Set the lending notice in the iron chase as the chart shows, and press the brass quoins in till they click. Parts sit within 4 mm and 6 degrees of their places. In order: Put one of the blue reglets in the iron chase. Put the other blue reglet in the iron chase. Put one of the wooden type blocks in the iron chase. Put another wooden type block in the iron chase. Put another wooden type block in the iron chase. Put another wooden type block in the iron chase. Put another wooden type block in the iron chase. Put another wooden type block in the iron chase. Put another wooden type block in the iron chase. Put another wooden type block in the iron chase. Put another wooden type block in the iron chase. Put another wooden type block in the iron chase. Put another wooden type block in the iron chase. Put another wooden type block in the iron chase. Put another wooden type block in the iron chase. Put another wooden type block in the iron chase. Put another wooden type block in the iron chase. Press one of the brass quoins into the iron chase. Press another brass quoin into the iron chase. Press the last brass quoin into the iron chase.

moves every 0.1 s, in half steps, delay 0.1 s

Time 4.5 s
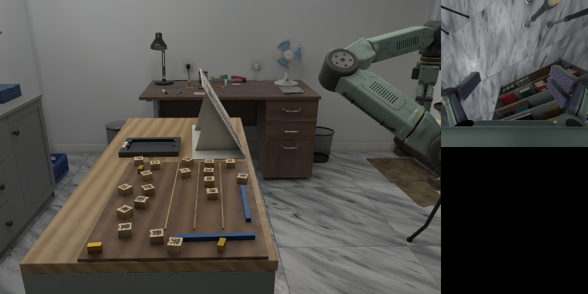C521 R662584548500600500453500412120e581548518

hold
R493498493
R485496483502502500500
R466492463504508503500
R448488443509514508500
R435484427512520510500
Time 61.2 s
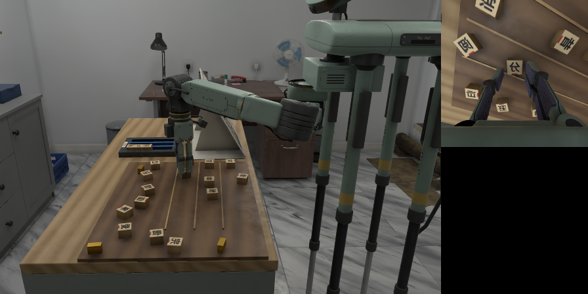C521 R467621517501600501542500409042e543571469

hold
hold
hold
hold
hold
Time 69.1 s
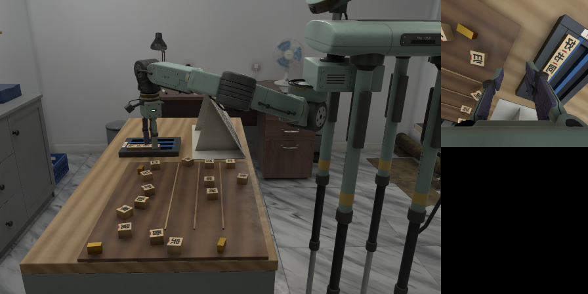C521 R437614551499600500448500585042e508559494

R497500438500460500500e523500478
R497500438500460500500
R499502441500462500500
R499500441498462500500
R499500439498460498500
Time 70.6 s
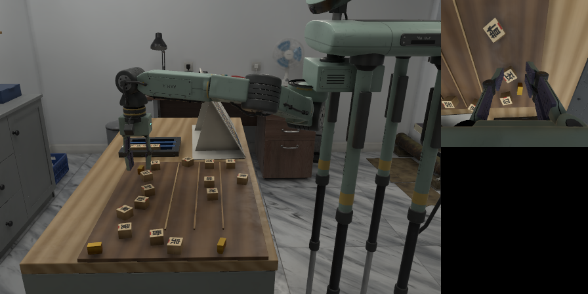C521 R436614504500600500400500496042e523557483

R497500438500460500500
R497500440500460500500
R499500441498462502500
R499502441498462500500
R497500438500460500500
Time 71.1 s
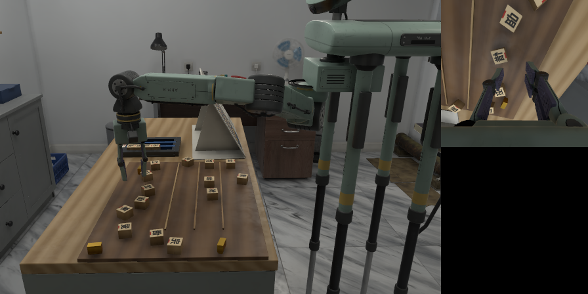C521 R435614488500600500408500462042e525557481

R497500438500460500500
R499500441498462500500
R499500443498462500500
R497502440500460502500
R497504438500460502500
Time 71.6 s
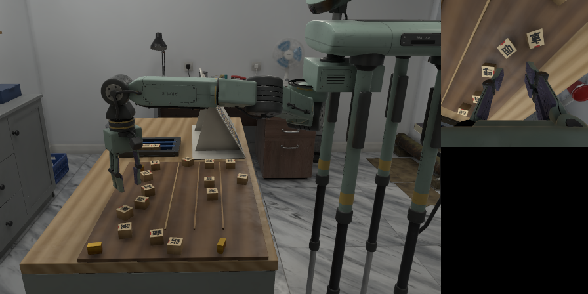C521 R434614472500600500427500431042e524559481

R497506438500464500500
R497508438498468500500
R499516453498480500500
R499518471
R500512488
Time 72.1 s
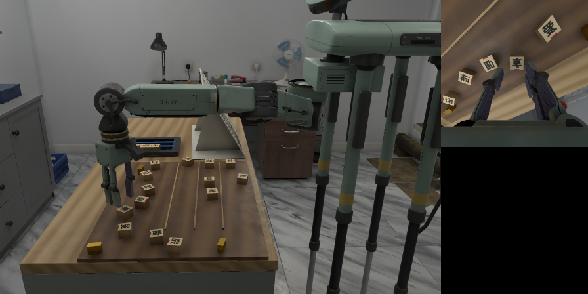C521 R434617459501600500445501417042e521562482

hold
R500500500
hold
R500500500500498500500
R500500500
R500500500500500500500
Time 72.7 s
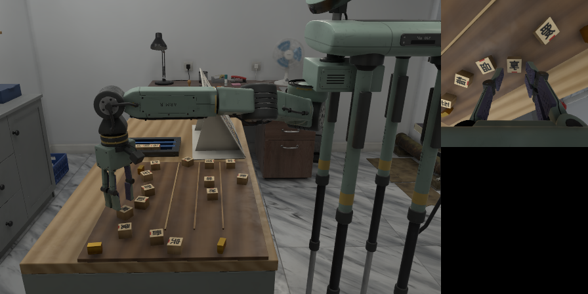C521 R434618459500600500445500416042e521562482

hold
R500508500
R500518500
R500524500
R500520500500500500479
R500514500
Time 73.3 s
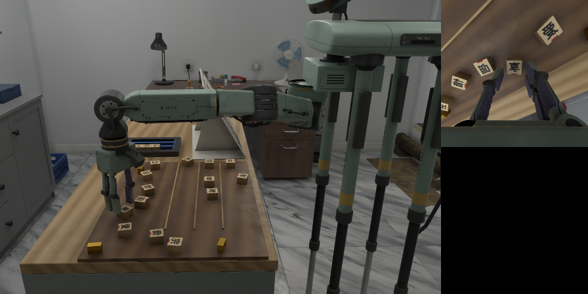C521 R434621459501600500445500417042e521564481

hold
R500502500
hold
hold
hold
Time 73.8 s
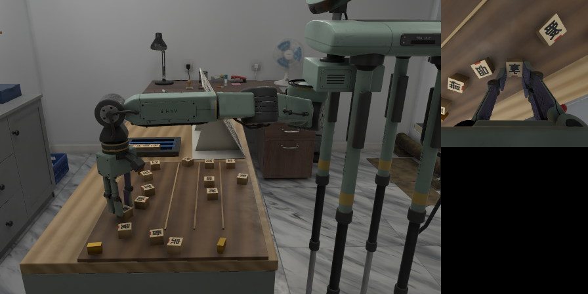C521 R434623459500600500445500417029e521564481

hold
R500484500
R500466502500502500500
R501452516500514500500
R503454535500528500500
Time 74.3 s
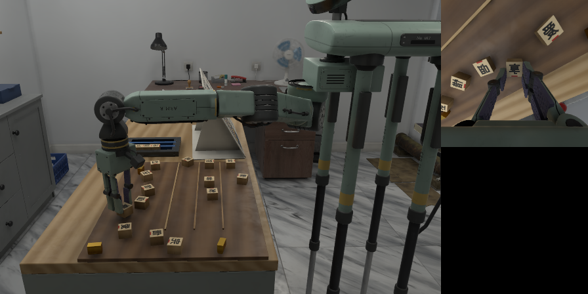C521 R434618459500600500444500417029e521562482

R505466550500536500500
R506482556502538498500
R507492560502540498500
R506496562502538498500
R506498562502540498500
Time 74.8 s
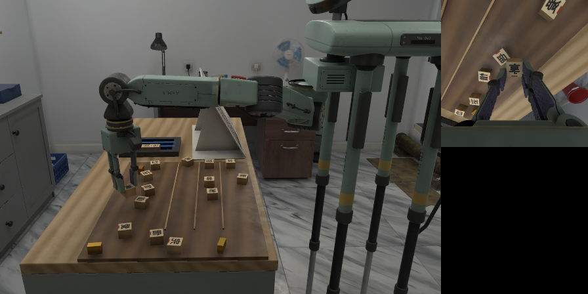C521 R435612472501600500420500440029e525557481

R506500562503540496500
R506500562501540496500
R506500562500540498500
R507500560500538498500e500504498
R507500560502538498500
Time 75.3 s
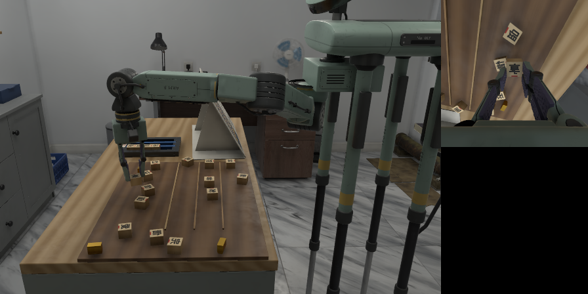C521 R437612489503600500404502472029e526556481

R506500562502540498500
R506500562500540498500
R507500560500538498500
R506500562501538496500
R506500562501538496500
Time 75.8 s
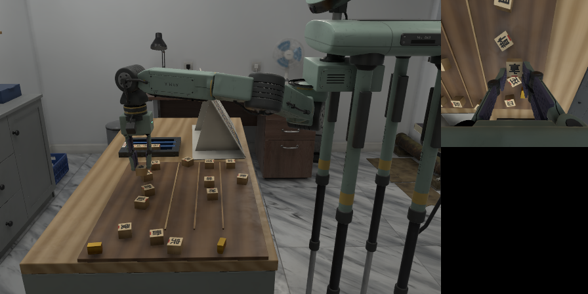C521 R439612504504600499400504506029e524556483

R506500564500540498500
R507500560500540498500
R505500560500540498500
R505500562500538498500
R506500562500538498500
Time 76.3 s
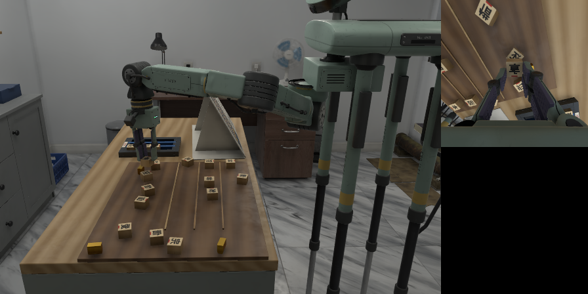C521 R441612521505600497409506541029e519556486

R507500560500538498500
R507500560500538498500
R505500560500538500500
R506500562498540500500
R506500562498540500500
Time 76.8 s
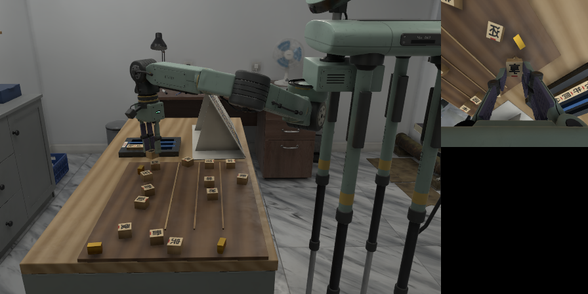C521 R442612537505600495429507570029e514556490

R507500560500538498500
R505500560500538498500
R506500562500540500500
R506500562498538500500
R506498562498540500500
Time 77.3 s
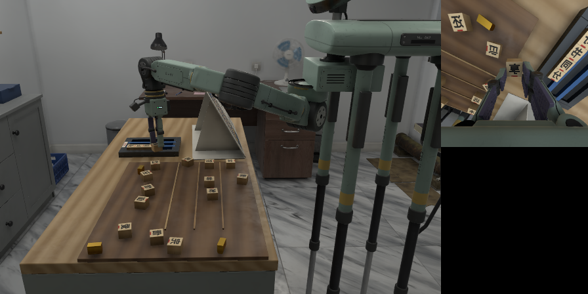C521 R444612553503600492458508590029e507556496

R505500560498540500500
R505502562500538500500
R506508564500534500500
R506512564498530500500
R505518548498518500500
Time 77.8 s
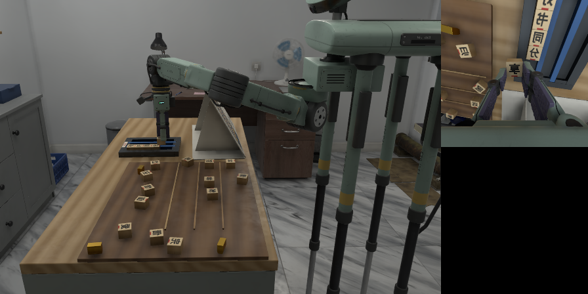C521 R446613569501599490490510599029e500557505

R503520527
R502514511502502500500
hold
R500500500
hold
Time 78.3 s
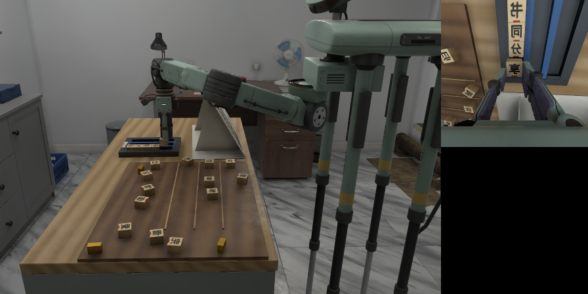C521 R446616574500599490496510599029e498558507

hold
R500512500
R502524500
R502524502
R499514506
R497510504506500501500
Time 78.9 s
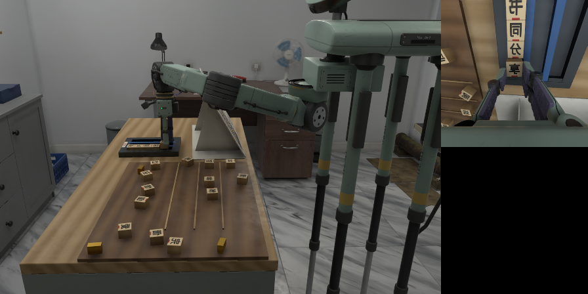C521 R446620575500599490496510599029e497560507

R496512497514500501500
R497514493516500501500
R497514495512500500510
R498508498506500501504
R498504500
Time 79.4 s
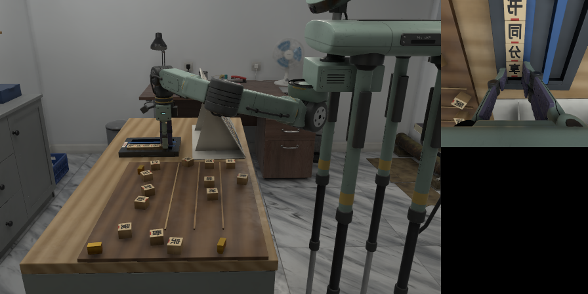C521 R446623574500600499496501600033e499564502

R500502500
hold
hold
hold
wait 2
R500482500e500500500
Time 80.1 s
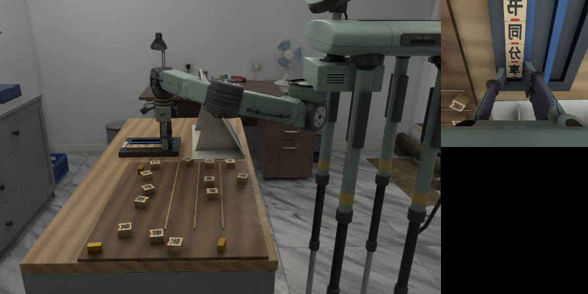C521 R446623574499600500496500600033e499564501

R501466494
R503456462
R506460424500498500509
R510474396
R511490388500496498500
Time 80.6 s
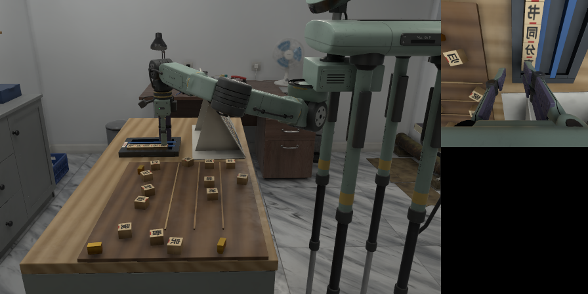C521 R447614561499600500495500600040e507562493

R509498386500496498500
R510500384500496500500
R512502382500496500500
R512500382
R510500384498496500500
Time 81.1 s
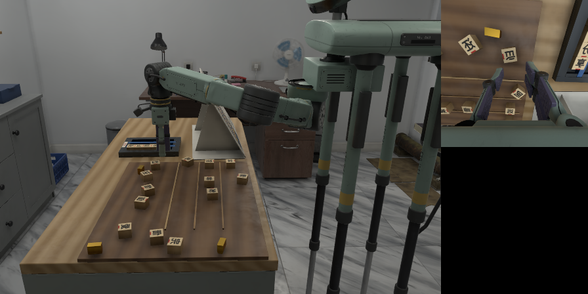C521 R450614531499600501491499600042e524564479

R510500382
R510500382498496500500
R510500384
R510500384500496500500e543518478
R513502380
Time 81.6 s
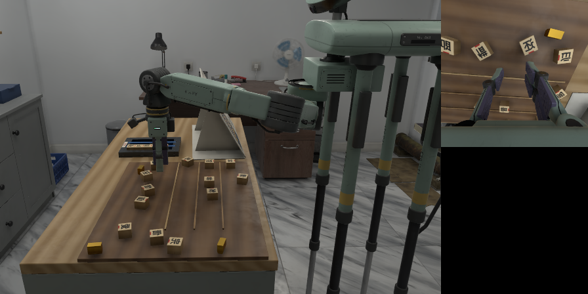C521 R452614500499600500489500599042e537567472

R513502380498496500500
R510500382498496500500
R510500384498496500500
R510500384498496500500
R512500384
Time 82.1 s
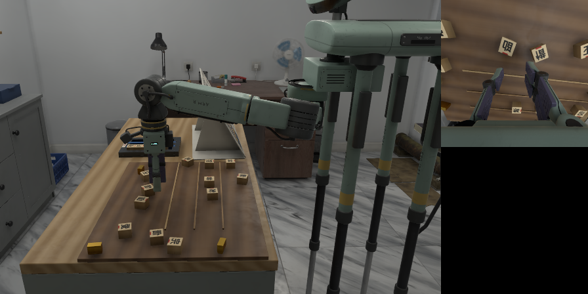C521 R455614470500600500485500599042e544569469

R512500384498496500500
R510502384
R509502386500496500500
R508504394
R508508406498498502500
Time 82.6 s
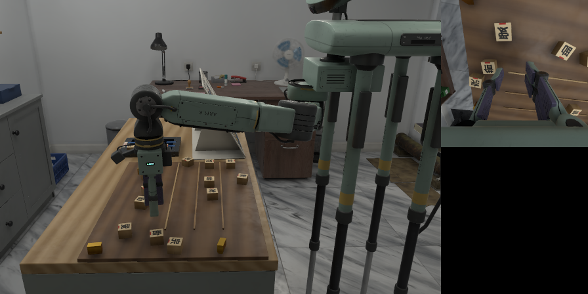C521 R458615440500600501482499598042e541570470

R504516434
R501520464
R498512487
hold
hold
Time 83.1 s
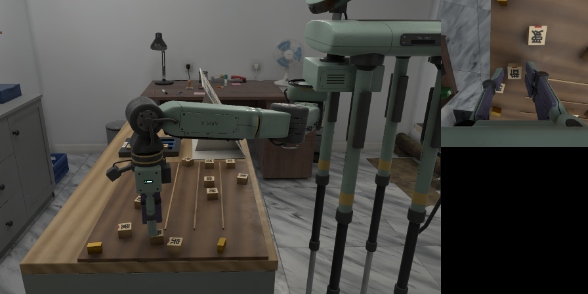C521 R459618430500600500482500598042e538572470

hold
hold
R500510500
R500518500
R500524500
R500520500500500500479
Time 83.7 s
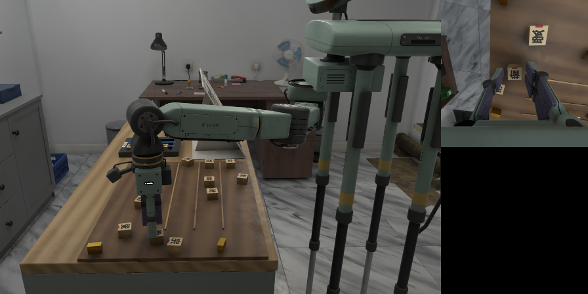C521 R459620430500600500482500598042e539573470

R500514500
hold
R500502500
hold
hold
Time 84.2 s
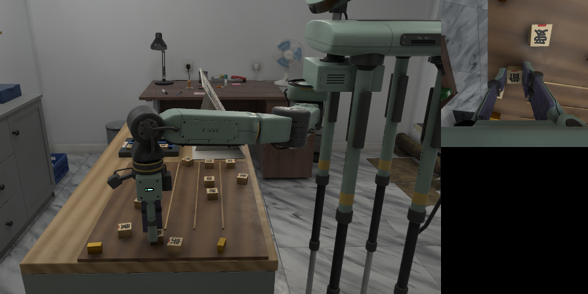C521 R459622430499600500482500598029e539574470

hold
hold
R500486500
R500468502500506500500
R495454513500520500500
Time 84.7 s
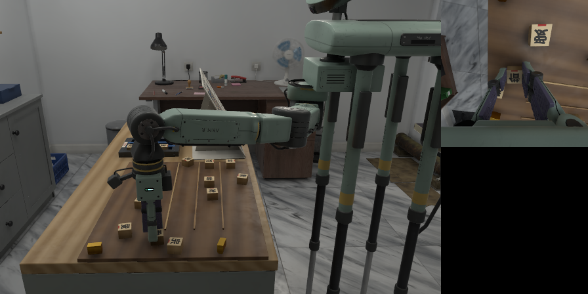C521 R459621430500600500482500598029e539573470

R493454525500528500490
R494470521500522500500
hold
hold
hold
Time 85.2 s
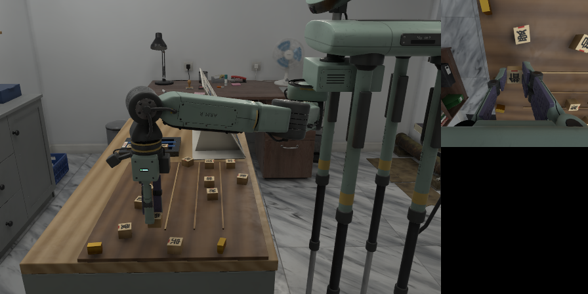C521 R458613434499600500498500600029e539570471

hold
hold
R493494525500516500500
R484490552500532500500
R481490568500540498500
R481494566502540498500
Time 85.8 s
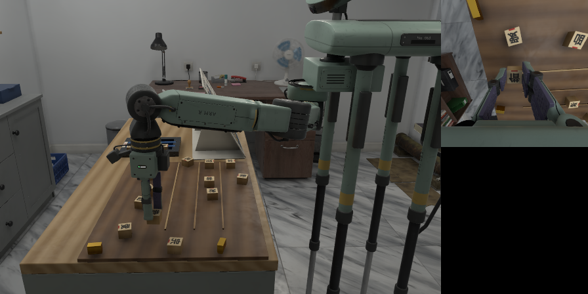C521 R456612440499600500512500599029e539569471

R482498564502538498500
R481500566502538500500
R481500566502538500500
R482500564502538498500
R481500566502540498500
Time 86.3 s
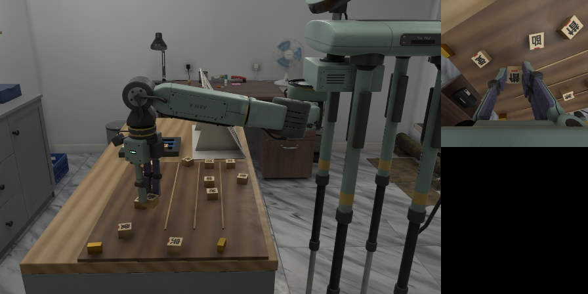C521 R451612457500600501545499589029e538569471

R481500568502540498500
R481500566502538500500
R482500564502538498500e484486511
R482500564502540498500e481482513
R481498566502540498500
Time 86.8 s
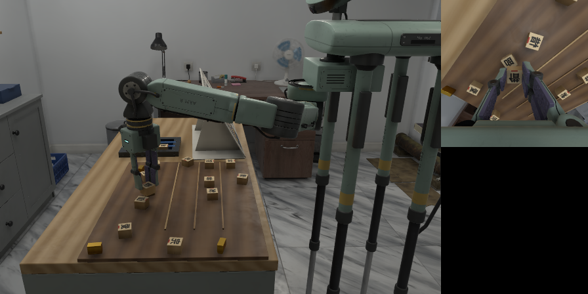C521 R446612474502600502573497568029e533567474

R481500566502540500500
R481500566502538498500
R481500566500538498500
R481500566500538498500
R481500566500540500500
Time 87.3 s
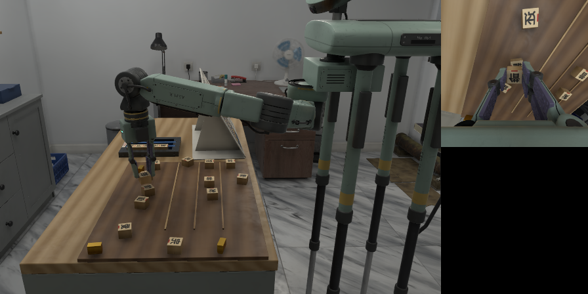C521 R442612491504600501592496538029e526567477

R482500564502538500500
R481500568502540498500
R481500566500540498500
R482500564500538498500
R484500564500538500500
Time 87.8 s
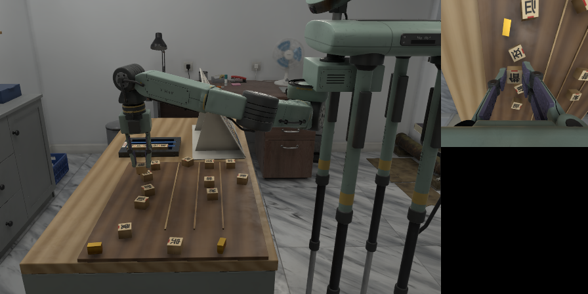C521 R437612508505600500600495504029e518567482

R483500566500540500500
R481500566500540500500
R481500566500538498500
R482500564500538498500e465486536
R482500564500538500500e471474537
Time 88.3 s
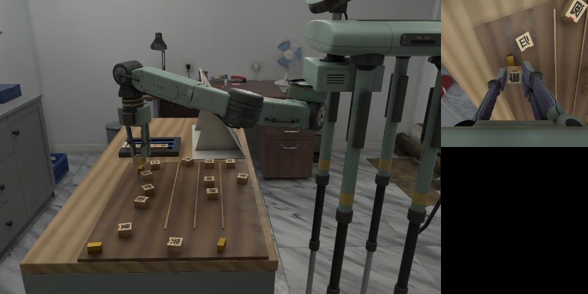C521 R432612525506600498595493469029e508567490

R481498566500538500500
R481500566500540500500
R481500566500540500500
R482500564500540500500
R481500566498540500500
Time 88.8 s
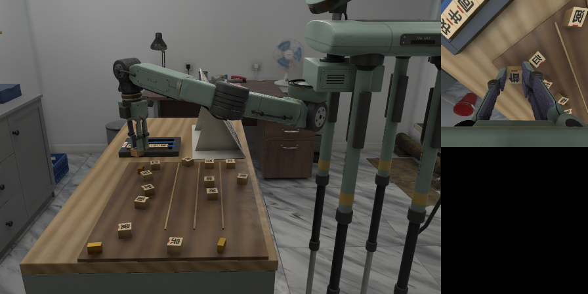C521 R428612542506600496578493438029e500565501

R482500564498538500500
R481500566500538500500
R482500564500538500500
R481500566498538500500
R481500566498538500500
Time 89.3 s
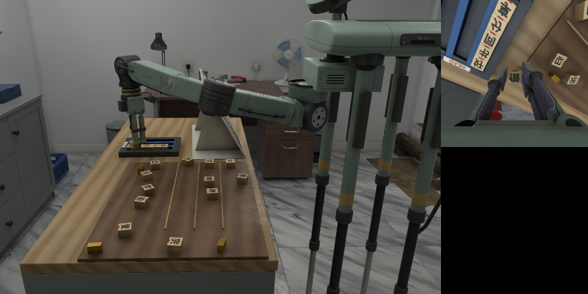C521 R423612559505600493551492415029e492565513

R481500566500540500500
R482502564500540500500
R482502564500538502500
R481506566498538502500
R482512562498536502500
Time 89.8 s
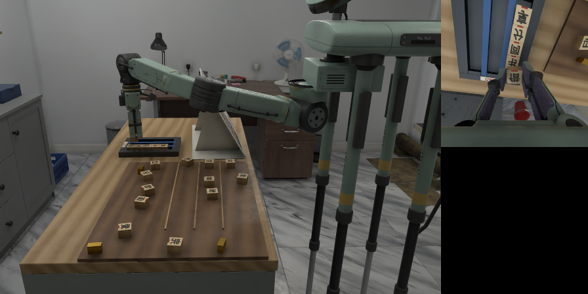C521 R418612576502600491519490402029e486566527

R487518544500524500500
R493520525500510500500
R496514509
hold
R500500500
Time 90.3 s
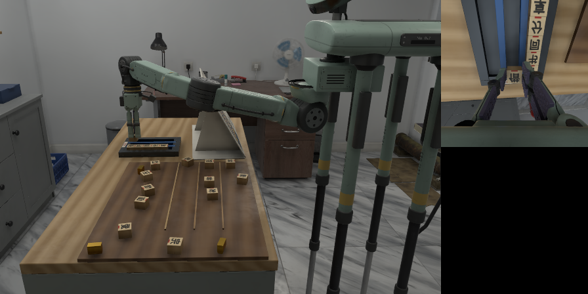C521 R416616584501599489505489401029e483568533

hold
hold
hold
R500512500
R500524500
R500524502
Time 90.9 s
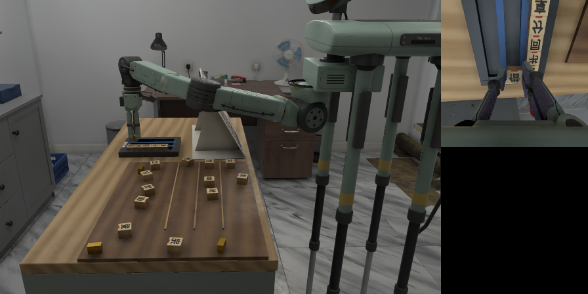C521 R416617584501599490505489401029e483569533

R499516506502500500500
R499512504508500501500
R500514498512500500500
R499514496516500501500
R497512495512500500510
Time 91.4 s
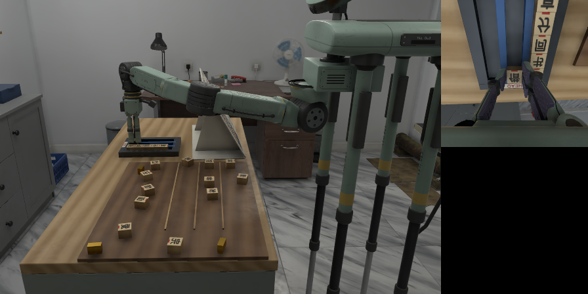C521 R416622584500600495505495400029e484572528

R496508497508500500504
hold
R500502498
hold
hold
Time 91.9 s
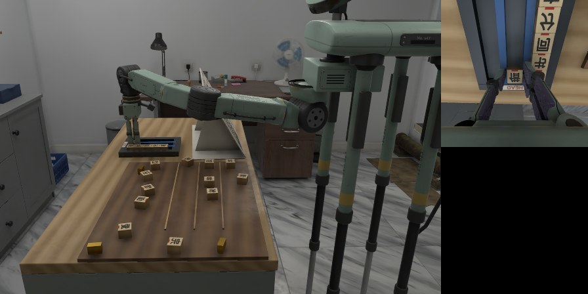C521 R415623584500600500505500400033e484573527

hold
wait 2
R500484500
R500470500500498500500
R504464499500484500500
R507474495500470500509
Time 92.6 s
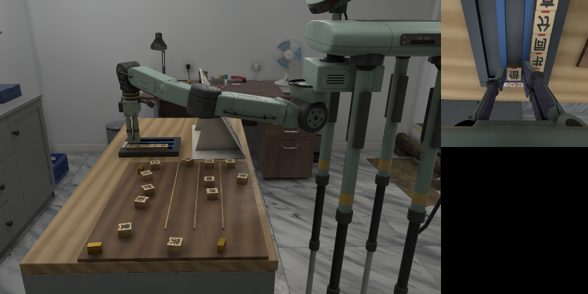C521 R415618584500600500509500400033e484571527

R512482490500462500500
R515486487500460500500
R517490485500460500500
R517494485500460500500
R519496483500460500500
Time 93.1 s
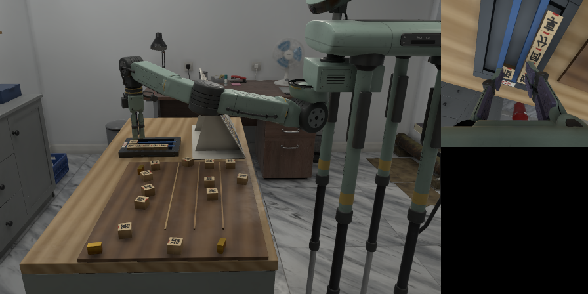C521 R419615580500600500543500410042e487568522

R519496483500460500500
R519498485500460498500
R517498485500458498500
R517498485500460500500
R517498483500460500500
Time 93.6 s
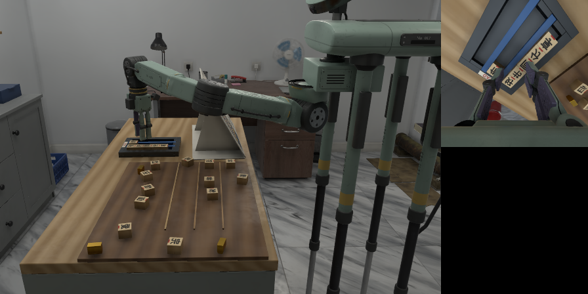C521 R424614576500600500573500432042e490566516

R519500483500460500500
R519500483500460498500
R519500485500460498500
R519500485500460500500
R519500483500458500500
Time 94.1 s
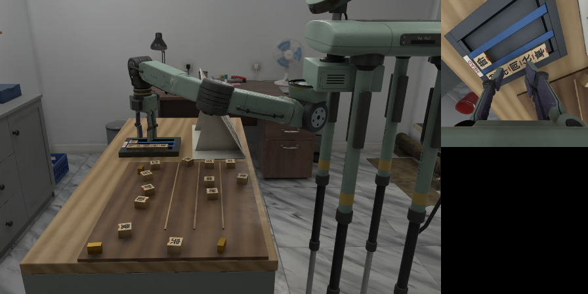C521 R429614572500600500593500462042e494565510

R519500483500460500500
R519500483500460498500
R517500483500460498500
R517500483500458500500
R519500485500460500500
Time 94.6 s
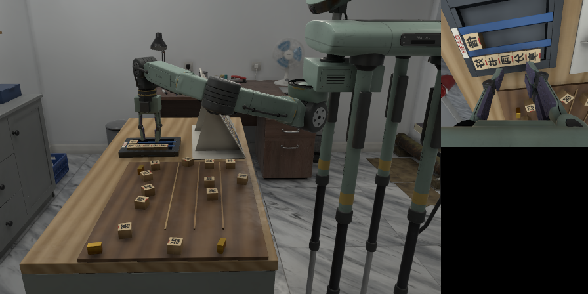C521 R434614568500600500600500499042e498562504

R519500485500460500500
R519500483500460500500
R519500483500460500500
R519500485500460498500
R517500485500460498500
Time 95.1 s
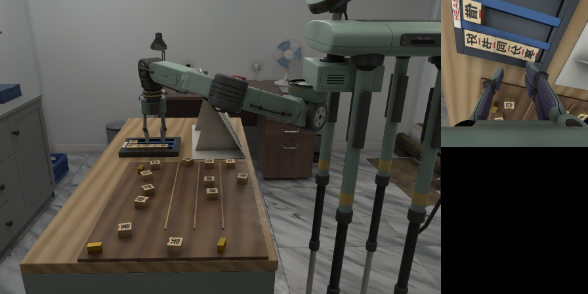C521 R439614564500600500594500534042e503559500

R517500485500460500500
R519500483500460500500
R519500483500460500500
R517500485500460500500e512508482
R517500485500460500500e510518480
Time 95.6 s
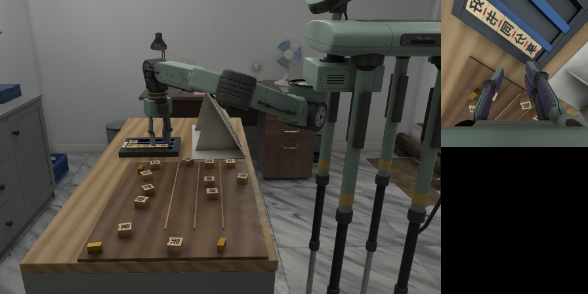C521 R444614560499600500575501566042e507557495

R519500485500460498500
R519500483500460498500
R519498483500460500500
R519500483500460500500
R519500485500460500500e514512482
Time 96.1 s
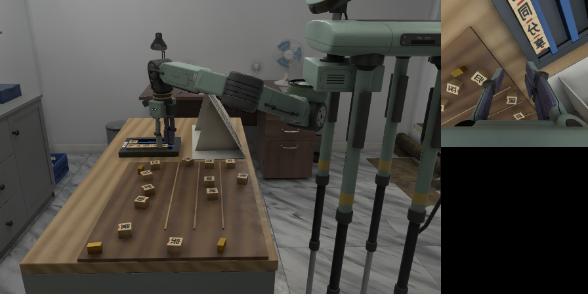C521 R448614556499600500547500588042e512557491

R519500485500460500500e510522481
R517502483500460500500e514512482
R517500483500460500500
R519500483500460498500
R519500485500460498500
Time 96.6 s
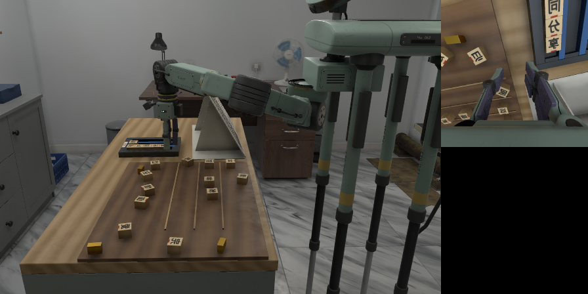C521 R453614551499600500512500599042e517558487

R517500485500460500500e518496489
R519500485500460500500e513516484
R519500483500460500500e514520482
R517502485500464498500e517504487
R512500490500476500500e513494494
